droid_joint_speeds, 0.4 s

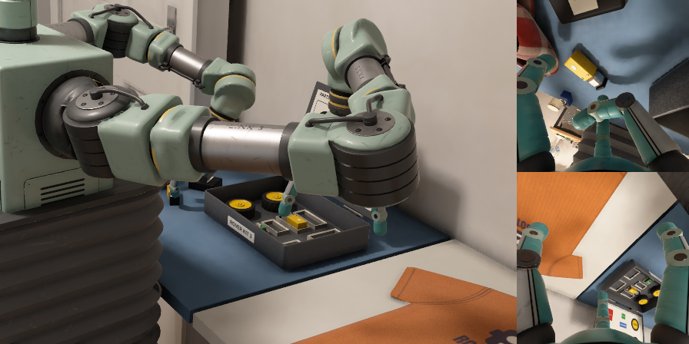R joints 110 72 -92 125 -119 124 101, 359 -351 981, 0 0 -100, 0 100 0, 142, tips 0 -82 147, 71 41 147, -71 41 147. L joints 90 22 -106 89 -115 115 -18, 446 143 811, -34 21 -91, 64 -66 -39, 67, tips 0 -28 102, 63 -36 147, -20 -11 147. Torso joints 293. Base. Camera -532 -1134 1494, 63 68 -37, 75 -66 6

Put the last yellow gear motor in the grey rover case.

[0.00, 0.00, 0.00, 0.00, 0.00, 0.00, 0.00, 0.00, 0.000, 0.000, 0.000, 0.000, 0.000, 0.000, 0.000, 0.000, 0.000, -0.03, 0.00, -0.01, -0.02, -0.01, -0.03, 0.01, 0.53, 0.000, 0.000, 0.000, 0.000, 0.000, 0.000, 0.000, 0.000, 0.000, 0.000, 0.000, 0.000, 0.000]
